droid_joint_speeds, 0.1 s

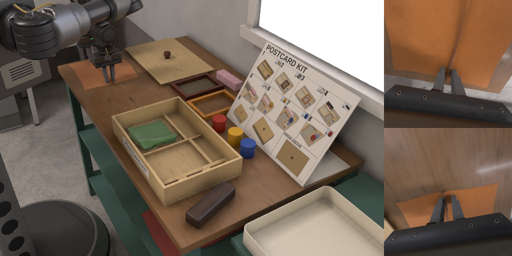R joints 89 -8 -118 80 -63 4 109, 487 23 13, 0 0 -100, -94 34 0, 17. L joints 93 22 -125 85 -57 5 43, 562 228 13, 0 0 -100, -94 34 0, 15. Torso joints 736. Base. Camera -414 -1212 842, 61 53 -59, 65 -76 0

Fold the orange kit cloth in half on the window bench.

[0.00, -0.02, 0.00, -0.04, -0.01, 0.02, -0.02, 0.93, 0.00, 0.03, -0.01, 0.01, 0.01, -0.01, -0.02, 0.93, 0.000, 0.000, 0.000, 0.00]
